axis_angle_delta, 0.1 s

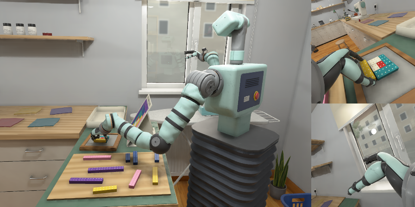R 515 -227 499, 74 64 -19, 66 -65 38, 81, tips 13 -10 103, 18 89 104, 3 90 105. L 493 488 49, 37 -33 -87, -66 -75 0, 43, tips 13 -1 105, 12 -75 106, 5 -37 53. Base. Camera -496 944 551, 72 -64 -27, -66 -75 2

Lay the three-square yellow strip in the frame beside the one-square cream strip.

right position: 0.0 0.0 0.0
left position: 0.3 -0.1 -1.3; rotation: -0.11 -0.91 -0.41 0.9; gripper: 2.9; thumb: 0.0 -0.1 0.0; index: 0.0 0.1 0.0; middle: 0.0 0.0 0.0
base: 0.0 0.0 0.0
